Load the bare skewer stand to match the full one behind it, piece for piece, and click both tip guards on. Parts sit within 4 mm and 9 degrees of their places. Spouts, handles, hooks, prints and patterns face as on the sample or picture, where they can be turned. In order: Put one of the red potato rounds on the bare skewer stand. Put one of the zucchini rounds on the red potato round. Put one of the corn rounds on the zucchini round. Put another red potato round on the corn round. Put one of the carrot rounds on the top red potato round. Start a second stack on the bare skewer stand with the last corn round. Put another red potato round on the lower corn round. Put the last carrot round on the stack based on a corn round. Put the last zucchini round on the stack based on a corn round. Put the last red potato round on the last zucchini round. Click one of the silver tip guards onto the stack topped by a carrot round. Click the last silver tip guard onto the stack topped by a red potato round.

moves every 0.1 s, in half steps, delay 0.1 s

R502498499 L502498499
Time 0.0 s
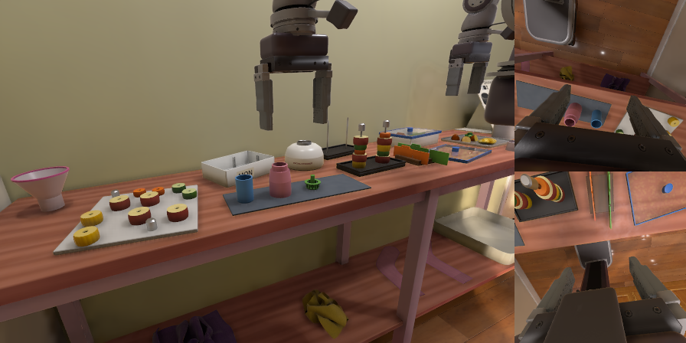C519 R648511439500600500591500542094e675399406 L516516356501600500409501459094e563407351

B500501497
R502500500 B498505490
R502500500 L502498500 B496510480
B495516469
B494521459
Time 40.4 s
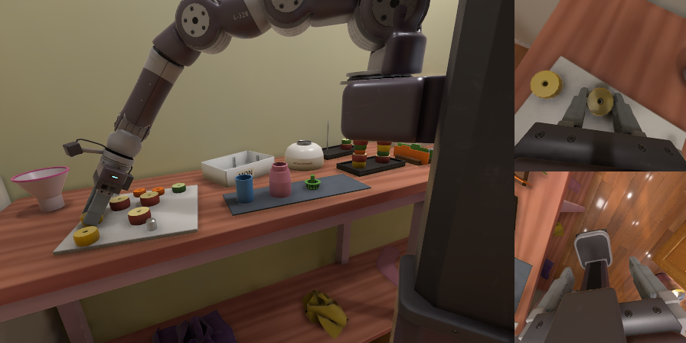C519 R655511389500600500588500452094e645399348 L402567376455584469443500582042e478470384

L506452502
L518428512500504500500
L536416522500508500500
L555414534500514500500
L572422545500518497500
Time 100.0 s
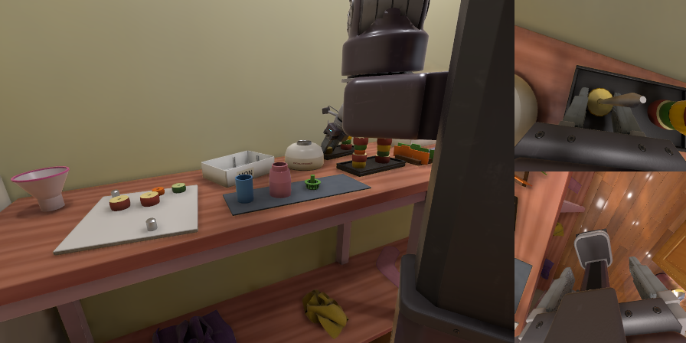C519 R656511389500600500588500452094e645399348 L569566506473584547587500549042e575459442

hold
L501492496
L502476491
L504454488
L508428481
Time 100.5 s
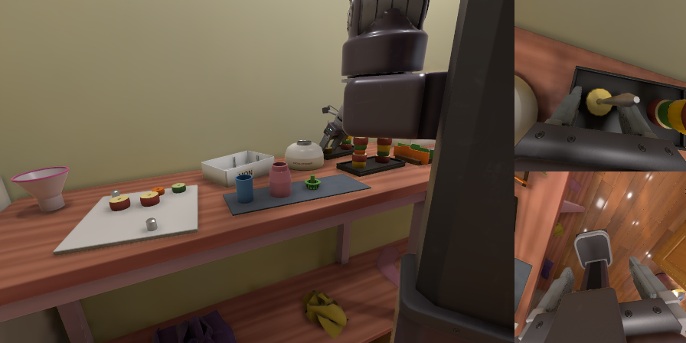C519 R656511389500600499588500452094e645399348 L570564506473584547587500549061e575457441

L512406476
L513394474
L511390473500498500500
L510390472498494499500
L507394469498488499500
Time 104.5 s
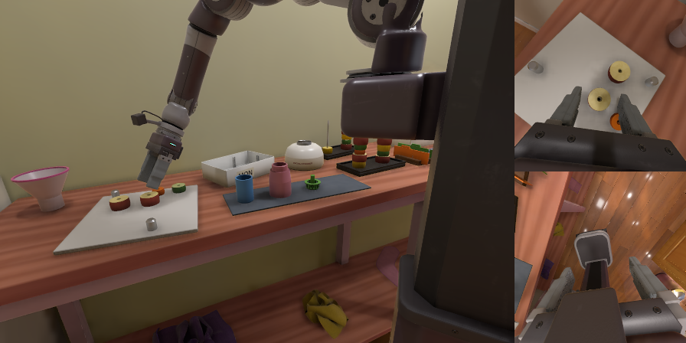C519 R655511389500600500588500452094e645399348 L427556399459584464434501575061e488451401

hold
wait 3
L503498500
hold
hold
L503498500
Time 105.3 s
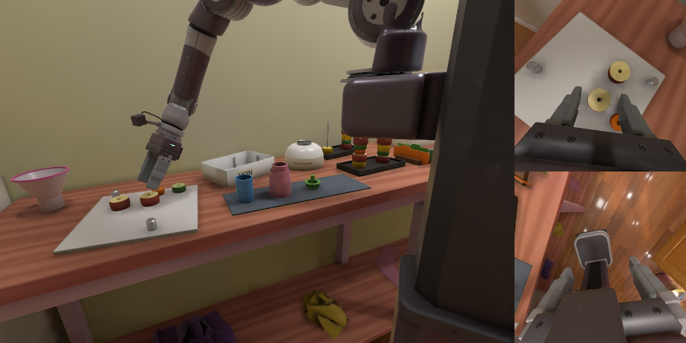C519 R655511389500600500588500452094e645399348 L427556399459584464434500575061e488451401

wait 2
L497512497
L494524498
L495532496
L497534497
L500532500
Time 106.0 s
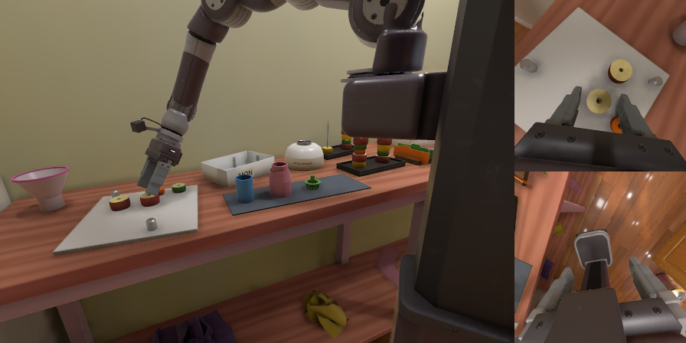C519 R655511389500600500588500452094e645399348 L426560399459584464434500575061e487455401

L503526500
L503516500
hold
hold
hold
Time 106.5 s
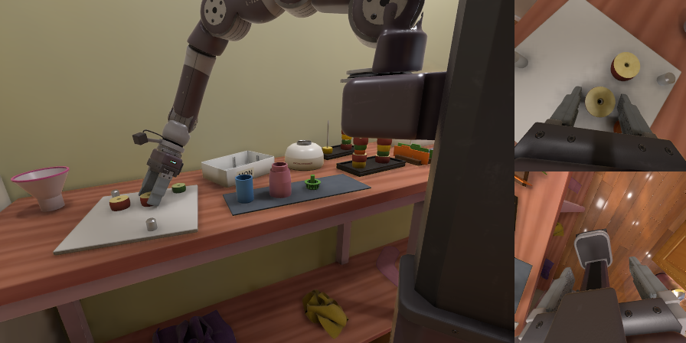C519 R655511389500600500588500452094e645399348 L426567399459584464434500575061e486461402

L501496498500500500460
L501496498500500500460
L501498498500500500460
L503498500500500500490
L503498500500500500490
L501498498500500500490
hold
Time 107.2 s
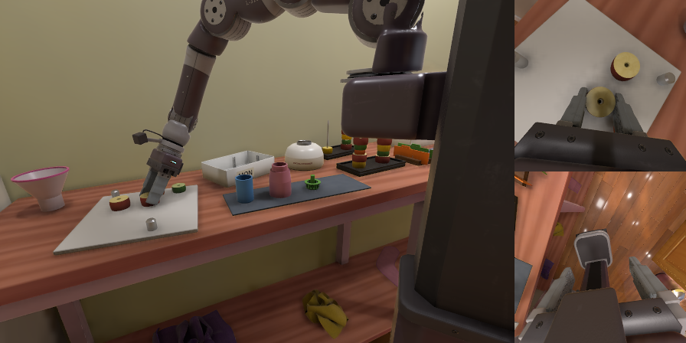C519 R655511389500600500588500452094e645399348 L426567399459584464434500575044e486461402

hold
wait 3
L503478500
L504454501
L517430508500504500500
L532418518500510500500
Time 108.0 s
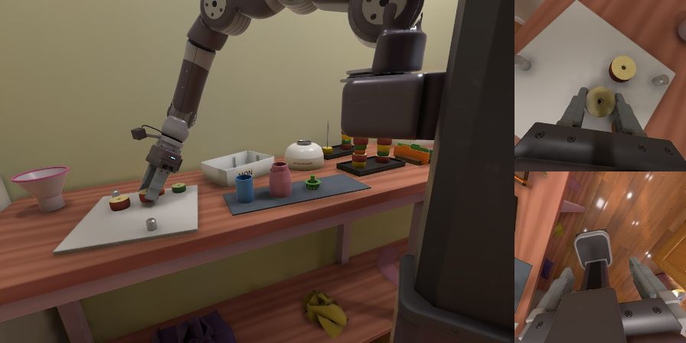C519 R655511389500600500588500452094e645399348 L426562399459584464435500576044e487457401

L550418530500516500500
L565426540500520500500
L575436548498524499500
L579446551498528499500
Re500502500 L584458555498530499500e556444520
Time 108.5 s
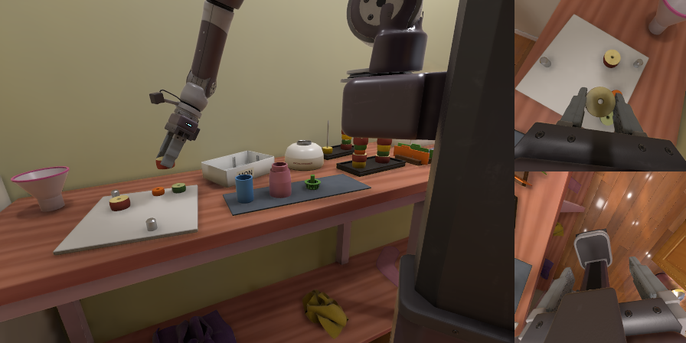C519 R655511389500600499588500452094e645399348 L437544406454584471445499584044e499436404

L587468558501530498500
L589478559501532498500
L591484559498534499500
L593484560498534499500
L593484560501534498500
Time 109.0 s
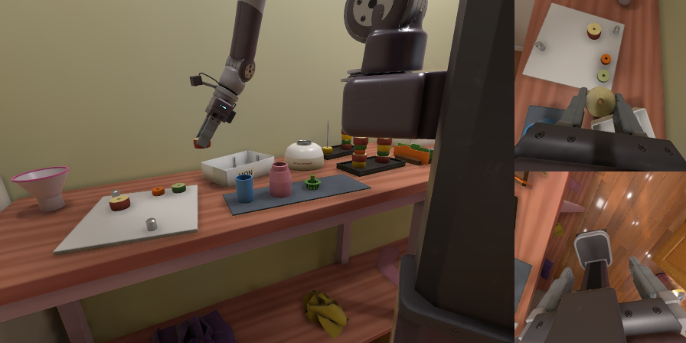C519 R655511389500600499588500452094e645399348 L461535423447583486474500596044e515424409

L593486560501536498500
L592486561500536500500
L592484561498536499500
L593484560500536497500
L593484560501538498500
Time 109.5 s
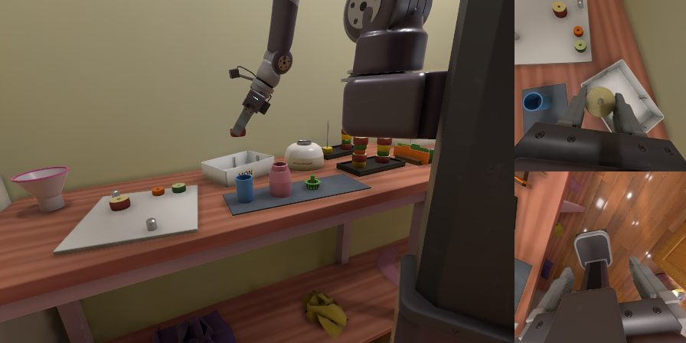C519 R656511389500600499588500452094e645399348 L483531437445583501502500600044e532419412

L592484561501538498500
L593484560501538498500
L595484561501536498500
L595484561500536500500
L595486561500536500500
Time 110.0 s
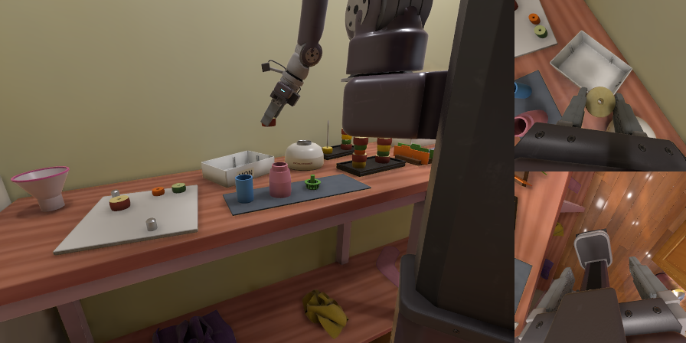C519 R656511389500600499588500452094e645399348 L509527455449584521538500593044e546415413

L595488561500536497500
L595490561500536497500
L596494560501534498500
L596496560501534498500
L596500560500532500500
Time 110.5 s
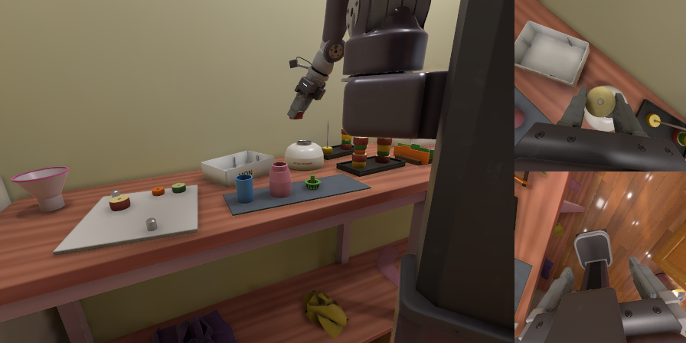C519 R656511389500600499588500452094e645399348 L534524471458584535564500577044e557415416

L595502561500530500500
L595504561501530498500
L596506560501528498500
L593506557501524498500
L588504553501520498500
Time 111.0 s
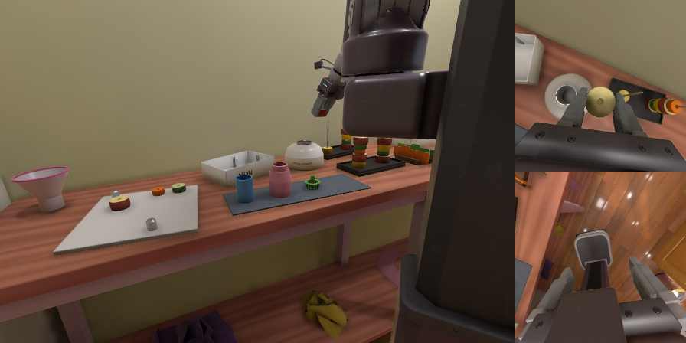C519 R656511389500600499588500452094e645399348 L556525486468584544581501559044e568419423

L571502542501512498500
L551502529
L526500513
L507498503
hold
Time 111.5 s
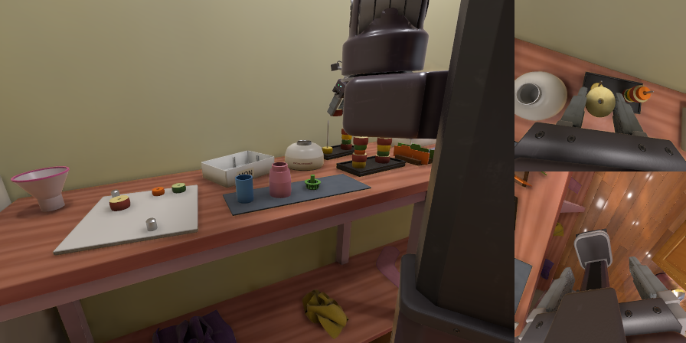C519 R656511389500600499588500452094e645399348 L575527497473584547587500549044e575424427

hold
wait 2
L500498497
hold
L498498496
hold
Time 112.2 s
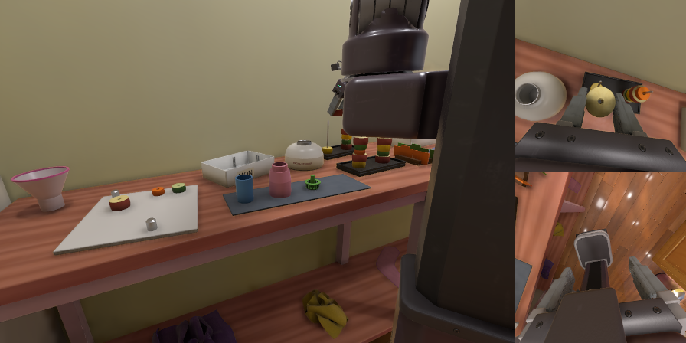C519 R656511389500600499588500452094e645399348 L575527497474584547587500549044e575424428

hold
hold
L490500515
L481502533
L476504540
L478506534
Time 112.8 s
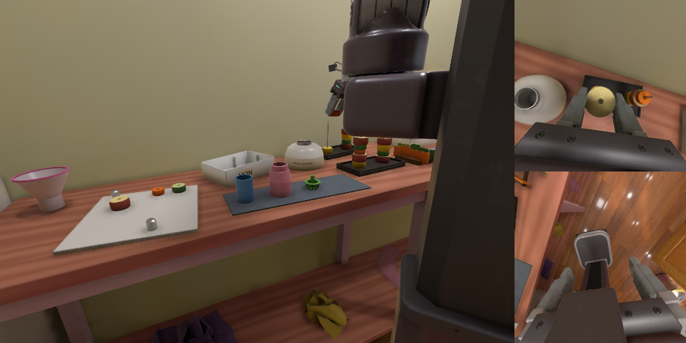C519 R656511389500600500588500452094e645399348 L573527499473584547587500549044e574426430

L486512520
L495516506
L500518500
L503522497
L501534496
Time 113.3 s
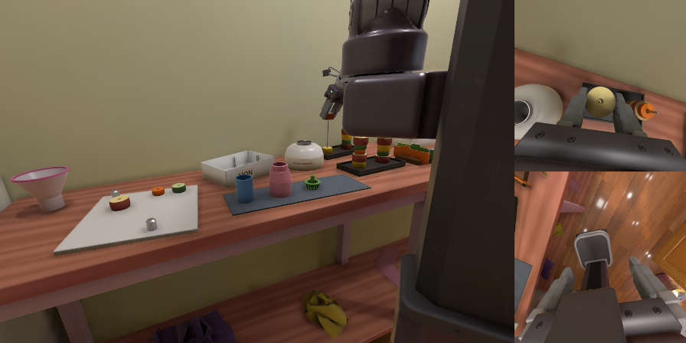C519 R656511389500600500588500452094e645399348 L569532506474584547587500549044e572430434

L500546497
L500566500
L500578500
L500582500
L500582500
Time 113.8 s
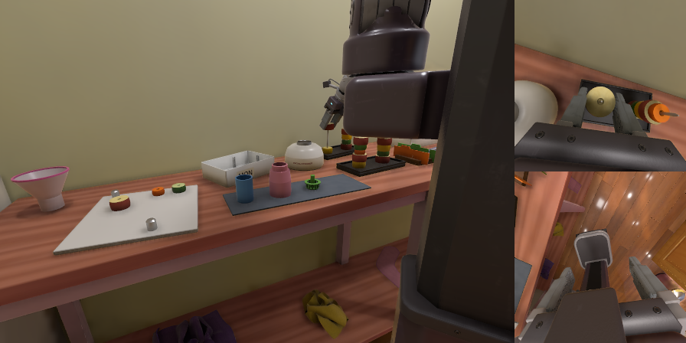C519 R656511389500600500588500452094e645399348 L570543506473584548587500549044e574440437

L500576500500502500500
L500570500
L500558500
L500544500
L500518500
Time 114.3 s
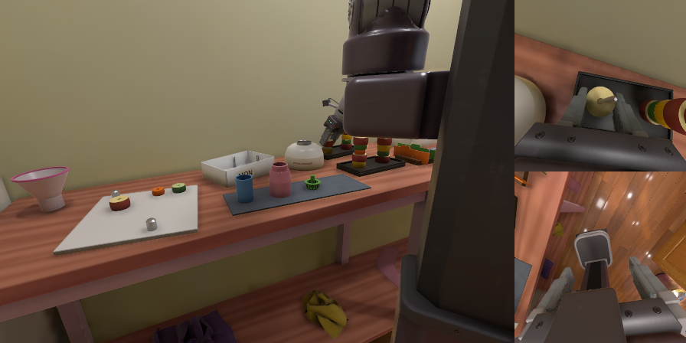C519 R656511389500600500588500452094e645399348 L570560506473583548587500549044e575453441

L501500498
L501496498
hold
hold
hold
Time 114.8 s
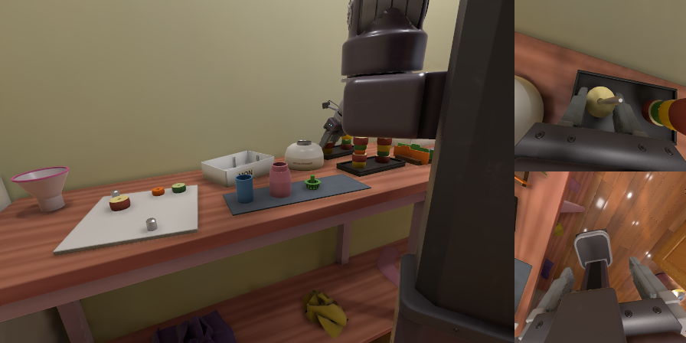C519 R656511390500600499588500452094e645399348 L569561506473584548587500549043e575454441

L500496500500500500513
hold
hold
hold
L502486494
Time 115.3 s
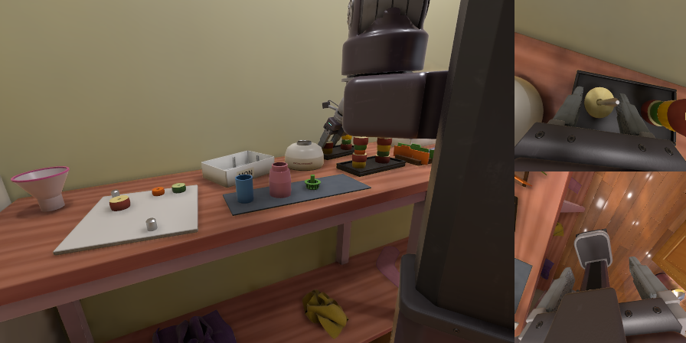C519 R656511389500600499588500452094e645399348 L570561506473584548587500549056e575454441

L504468488
L507442482
L510416478
L514400473
L514392470
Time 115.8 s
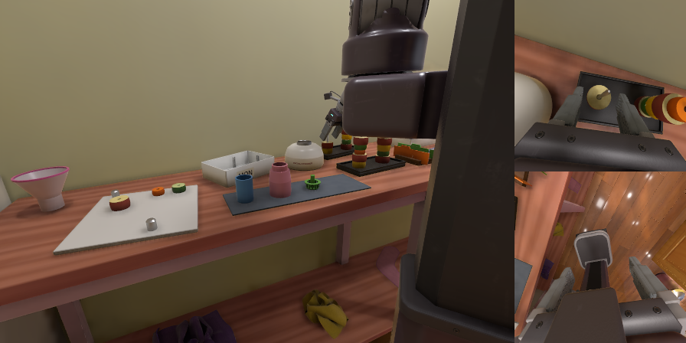C519 R656511389500600499588500452094e645399348 L571550503473584548587500549056e575443437

L508392468498494499500
L501396464498488499500
L476418457500482500500
L439454448499478502500
L410486443497474500500
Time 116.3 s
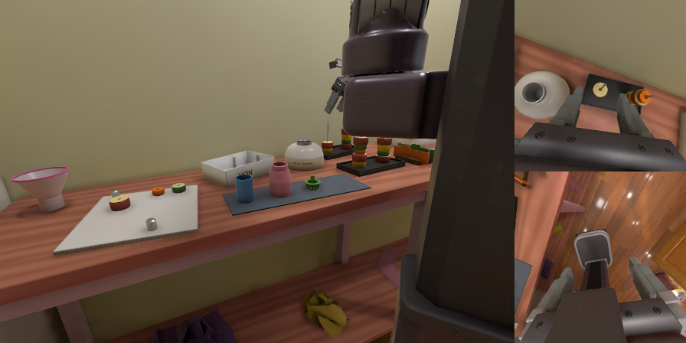C519 R656511389500600499588500452094e645399348 L571523495471584546584499555056e574421425

L399506441498474499500
L397512442500472500500
L397514443499472502500
L399514441499470502500e458496497
L399512441499470502500e456496498
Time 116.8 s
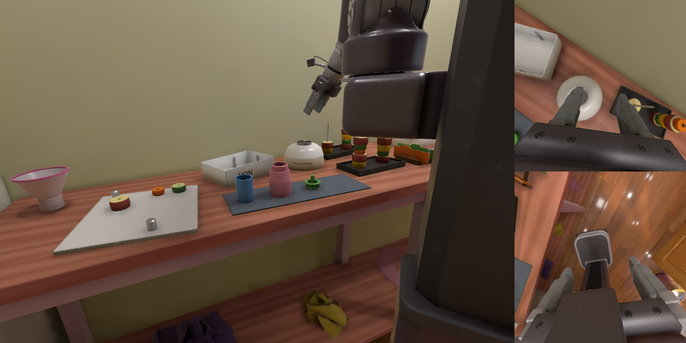C519 R656511389500600499588500452094e645399348 L546524481461584538569499573056e563417420

L397512443500468503500e456502498
L399514441500468503500e451506497
L399512441499468502500
L399510441500468500500
L399512441500466500500
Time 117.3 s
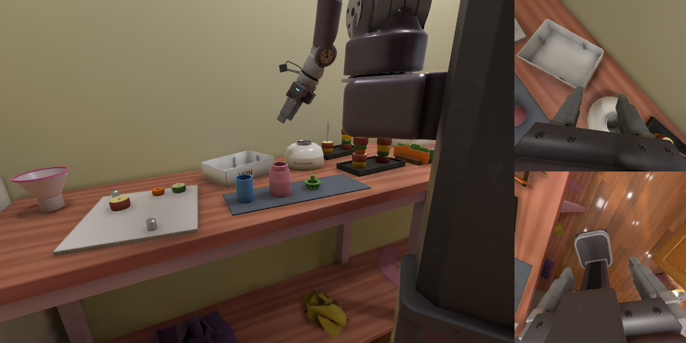C519 R656511389500600499588500452094e645400348 L522527468453584527549500587056e551417419

L399512441499466502500
L400514439499468502500
L400512439500468503500
L400512439500466503500
L400512439499466502500
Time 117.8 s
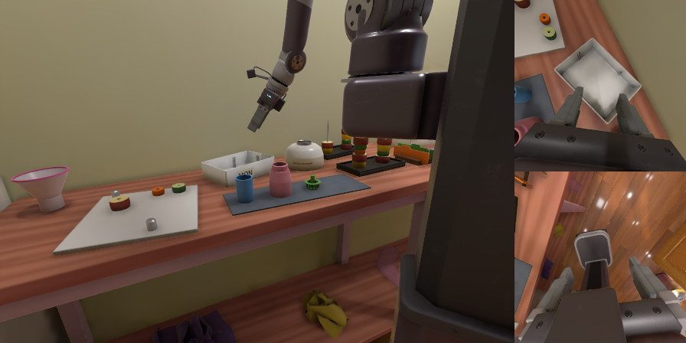C519 R656511389500600499588500452094e645400348 L493531452447584510519500598056e536420417

L400512442499468502500
L400510442500470503500
L401510441502470501500
L404512440500470500500
L404516440499470502500
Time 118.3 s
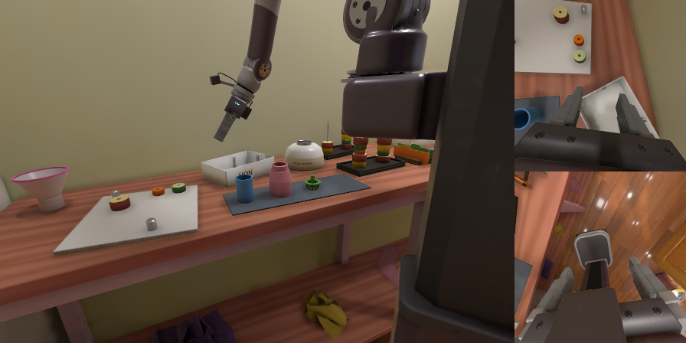C519 R655511389500600500588500452094e645400348 L469535439446584496493500600056e519424414

L403522442499472502500
L406532444500474503500
L411542448500476503500
L415550449499476502500
L421556454500478500500
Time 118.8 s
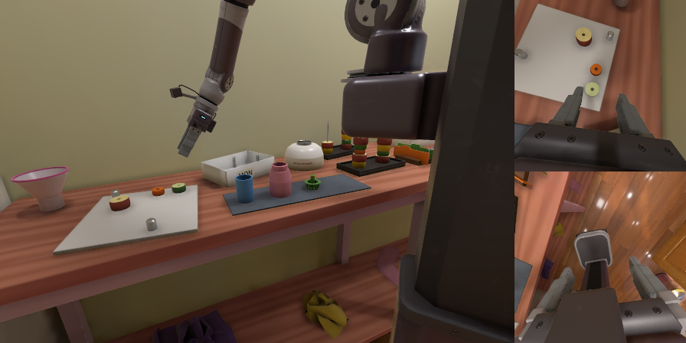C519 R655511389500600500588500452094e645400348 L442543423449584482466500594056e502435410

L433554461502484501500
L451544471500492503500
L473528483
L489510491
L498500499
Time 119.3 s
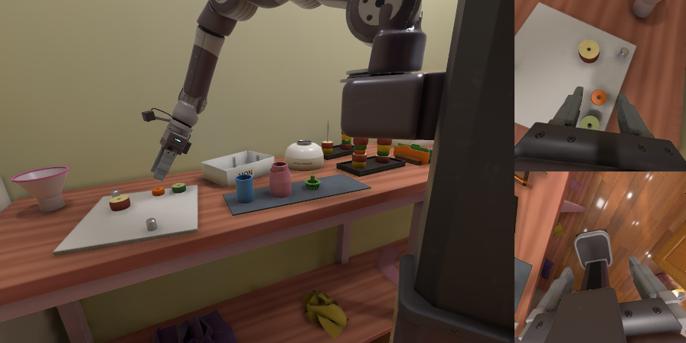C519 R655511389500600500588500452094e645400348 L427556414452584475455501589056e491451407

hold
hold
hold
L497512497500500500492
L494524495
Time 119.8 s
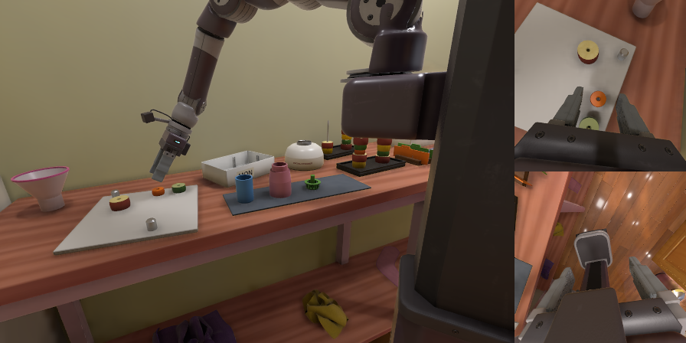C519 R655511389500600500588500452094e645400348 L426556414451584475455500589056e491451407

L494532495
L495534496
L500534497
L503528497
L503514500
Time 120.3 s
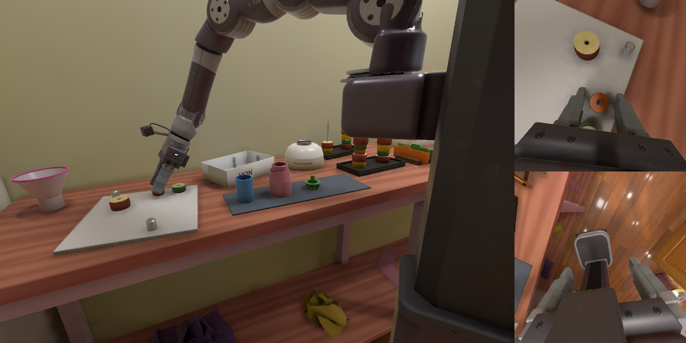C519 R655511389500600500588500452094e645400348 L425565414451584475455501589048e489459407

L501502498
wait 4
L503498500
hold
hold
hold
L501496498500500500460
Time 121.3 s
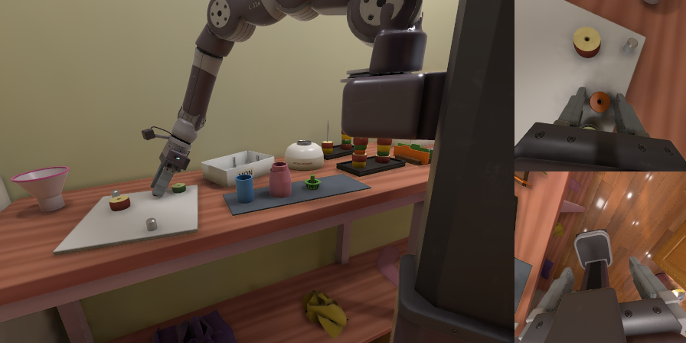C519 R655511389500600500588500452094e645400348 L425567414451584475455500589048e489461407

L501496498500500500460
L501498498502500501460
L503498500502500501490
L503498500500500500490
L501498498500500500490
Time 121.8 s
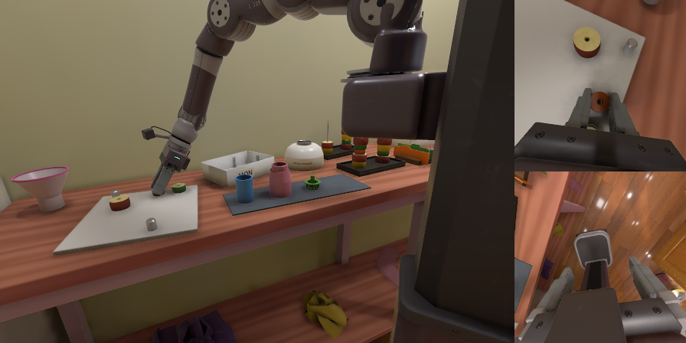C519 R655511389500600500588500452094e645400348 L425566414451584476455500589031e489461407

hold
hold
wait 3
L503478500
L506454499
L519430508500504500500
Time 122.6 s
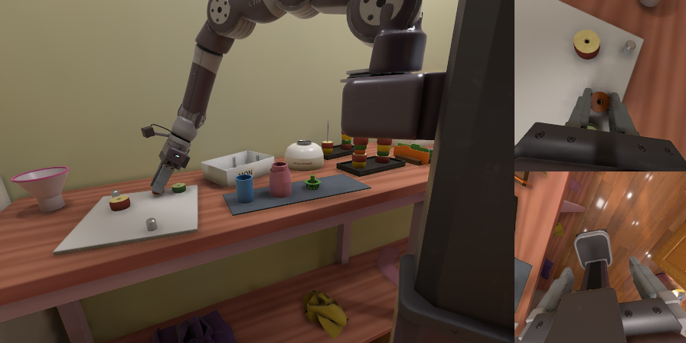C519 R655511389500600499588500452094e645400348 L425564414451584476455499589031e489459407

L536418516498508499500
L554416528498514499500
L571424537498520499500
L580436544500524500500
L585446548501526498500
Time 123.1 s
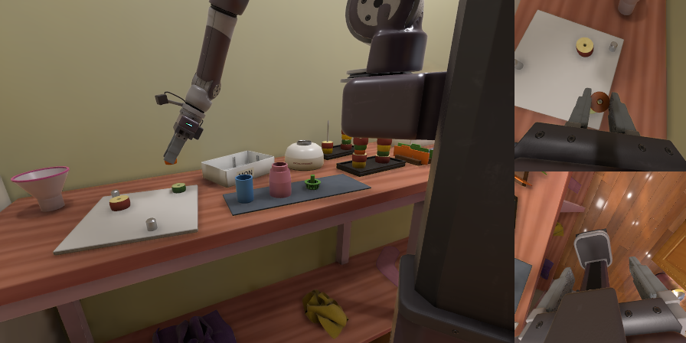C519 R655511389500600499588500452094e645400348 L437544421448583482467500594031e498439408

L591458550500528497500
L595470551500530497500
L597478555500530500500
L598482557500530500500
L600484555500532497500
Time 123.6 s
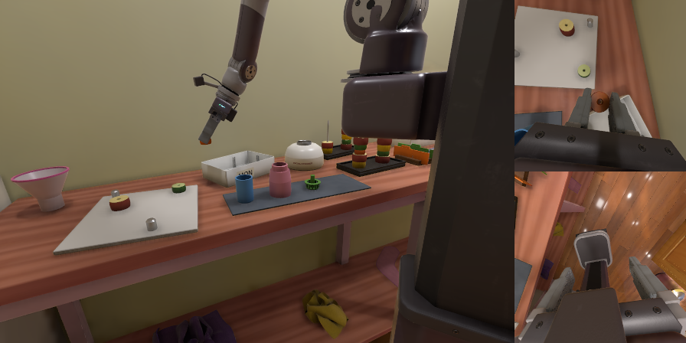C519 R655511389500600499588500452094e645400348 L461535434445583496492500600031e515426411

L600484555500534497500
L600482555501534498500
L600482555501534498500
L600482555501534498500
Re500502500 L600484555498534499500e553480514
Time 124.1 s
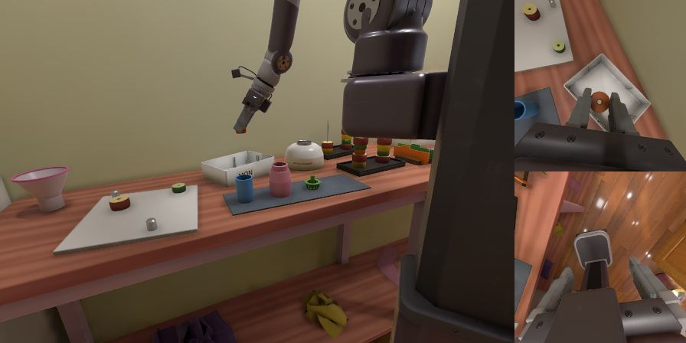C519 R656511389500600499588500452094e645400348 L487530449446584512522500598031e531420413

L600482558500534500500
L601484556501534498500
L601484556501534498500
L601484553500534497500
L601486553500534497500
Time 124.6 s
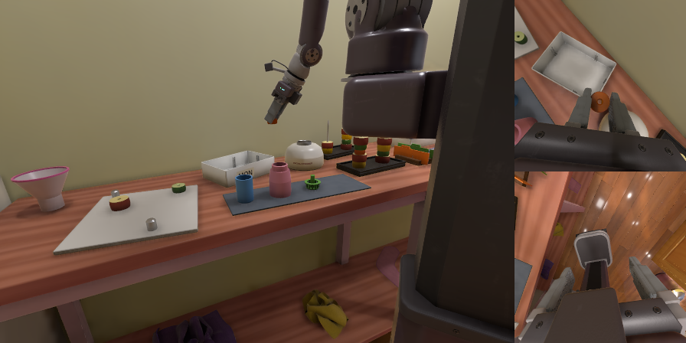C519 R656511389500600499588500452094e644400348 L513526464452584527550500587031e545416416

L601488553500534500500
L601492556500532500500
L602496555501530498500
L602500555501530498500
L602502555501530498500
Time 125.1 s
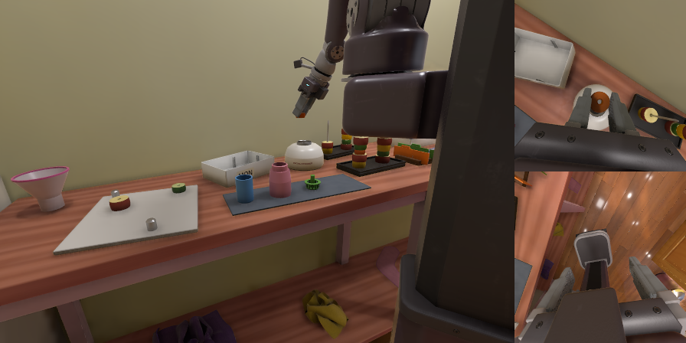C519 R656511389500600499588500452094e644400348 L539524478462584539572500570031e557415419

L602504555501528498500
L604506553501526498500
L599506552501522498500
L592504549501518498500
L575502538500512500500
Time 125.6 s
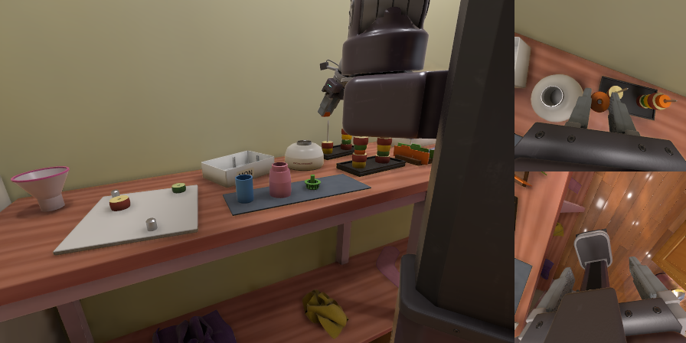C519 R656511389500600500588500452094e644400348 L565526492471584546585500552031e569420425

L555502527
L530500514501502498500
hold
hold
L500498497
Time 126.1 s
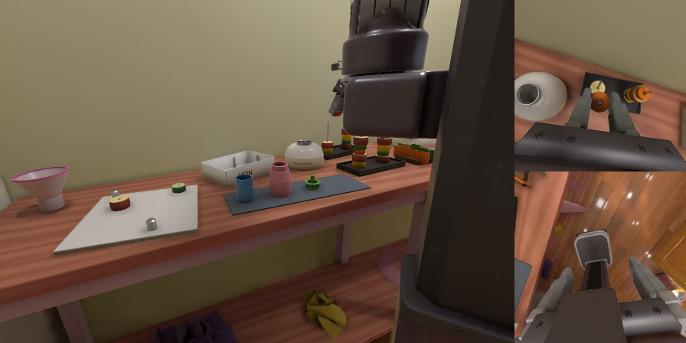C519 R656511389500600499588500452094e644400348 L574527497473584548587500549031e575424428

hold
hold
L491500514
L482502529
L477504538
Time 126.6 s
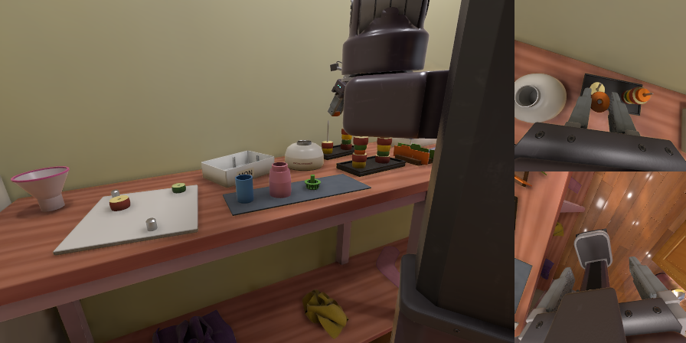C519 R656511389500600500588500452094e644400348 L573527499473584547587500549031e575424428

L480504538
L485510524
L494514508
L497516500
L500518497
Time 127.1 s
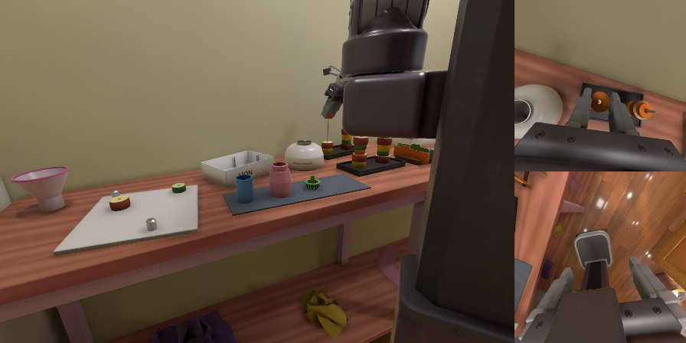C519 R656511389500600499588500452094e644400348 L570530506473584548587500549031e573429433

L501522498
L501528498
L501550498
L500570500
L500578500
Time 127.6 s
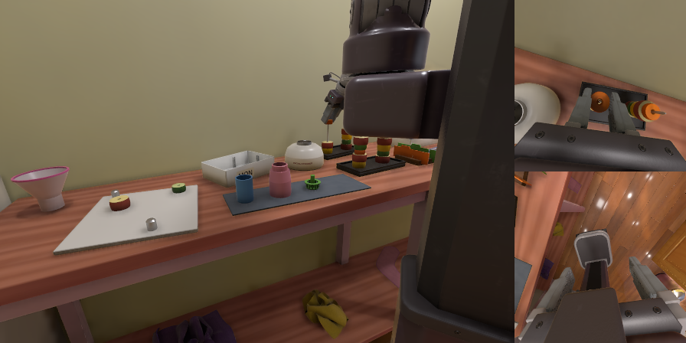C519 R656511389500600500588500452094e645400348 L570537506473583549587500549031e573434435

L500580500
L500574500
L500566500
L500556500
L500544500
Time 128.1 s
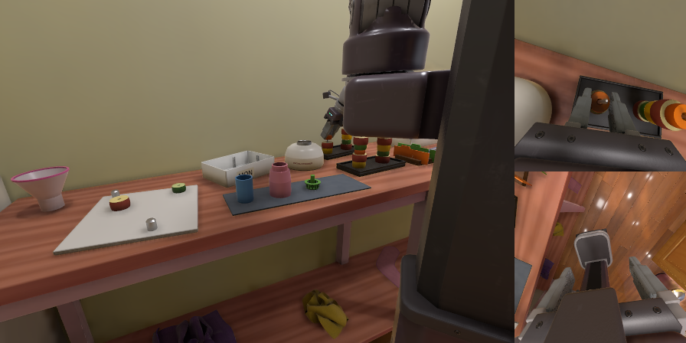C519 R656511389500600500588500452094e645400348 L569552506473583548587500549031e574446439

L500520500
L501504498
L501502498
hold
hold
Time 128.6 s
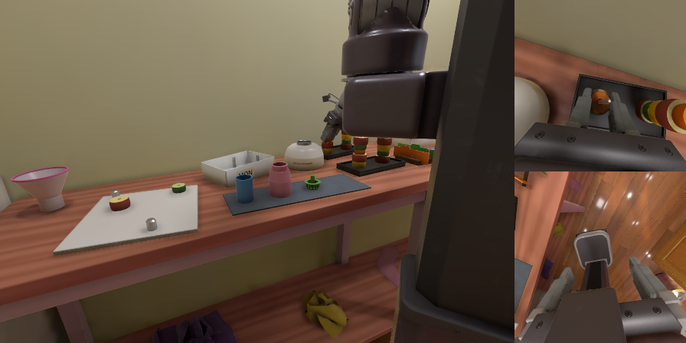C519 R656511389500600499588500452094e645400348 L569554506473584548587500549031e575448440

L500500500498500499510
hold
hold
hold
L501494496
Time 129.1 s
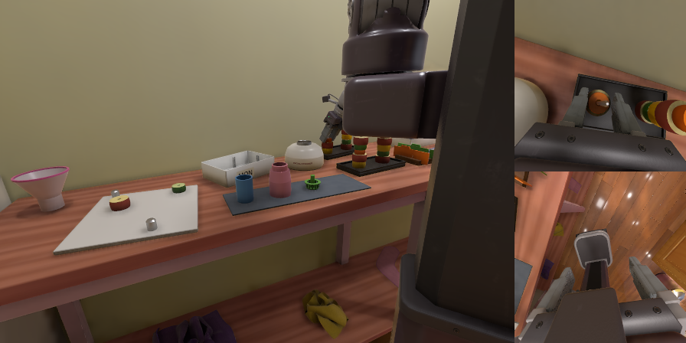C519 R656511390500600499588500452094e644400348 L570555506473584547587500549041e574448440

L500484497
L499474502
L497468503
L497468503
L497478500
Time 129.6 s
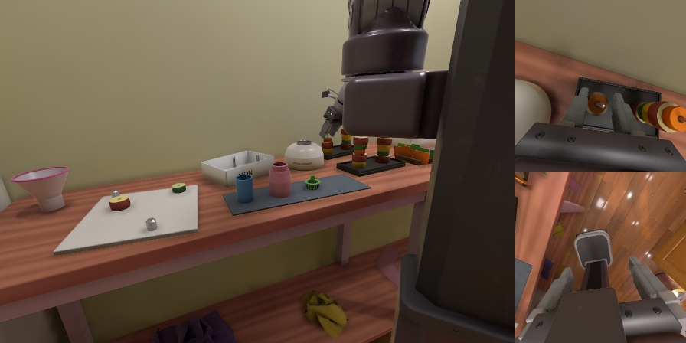C519 R656511389500600499588500452094e644400348 L569550507474584547587500549041e574445439

hold
hold
hold
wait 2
L498500496
hold
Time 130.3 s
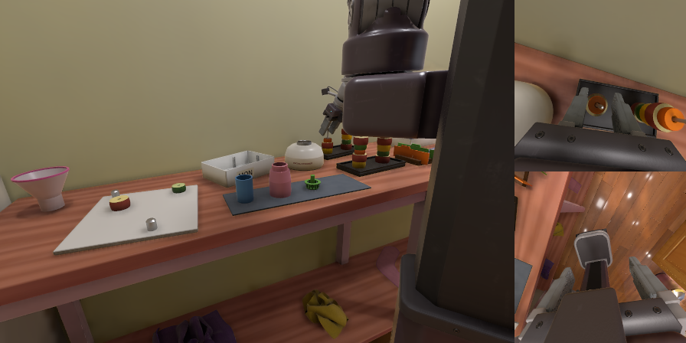C519 R656511389500600499588500452094e644400348 L569548507473584547587500549041e573443439

L500498497
hold
hold
L500498497500500500472
hold
hold
